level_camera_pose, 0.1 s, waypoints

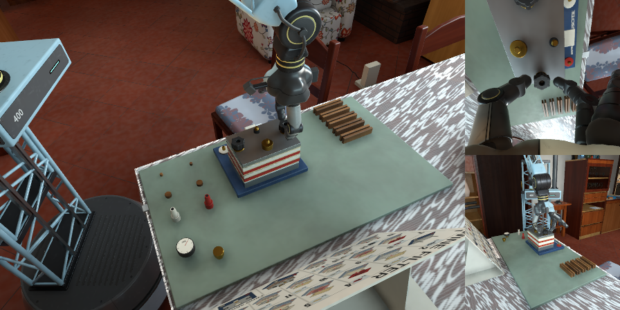R 85 548 617, -1 100 9, -19 -9 98, 43, tips 0 -34 176, 30 125 157, 0 32 178, -30 125 157. Base. Camera 709, -7 73 68, 100 9 0
R521637404499600509481491598043t500500500i500500500m500500500r500500500 B500500500

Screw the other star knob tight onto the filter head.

R521637404499600509482491598033t500507500i500500501m500493500
